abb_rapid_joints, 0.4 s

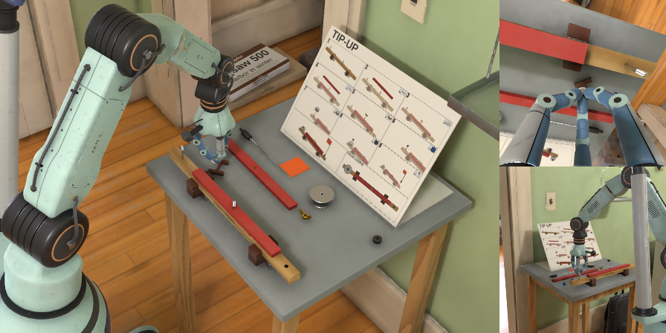R joints -35 20 106 -9 44 -50, 371 265 63, 0 0 -100, -1 100 0, 6, tips 0 -11 147, 11 6 147, -10 5 147. Torso joints 145. Base. Camera 1 -1025 1274, 24 69 -68, 94 -33 0
MoveAbsJ [-34.7,20.2,106.4,-9.5,44.1,-49.7], vmax, fine, tool0;
g_MoveTo 6.3;
Set_thumb [0.0,-10.6,146.7];
Set_index [10.7,5.7,147.3];
Set_middle [-9.5,5.1,147.1];
Set_torso [145.0];
Set_base [0.0,0.0,0.0];

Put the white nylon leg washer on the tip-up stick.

MoveAbsJ [-31.6,11.0,106.8,-7.6,52.6,-55.0], vmax, fine, tool0;
g_MoveTo 0.0;
Set_thumb [0.0,-7.3,145.1];
Set_index [5.7,2.8,144.5];
Set_middle [-4.6,3.1,144.5];
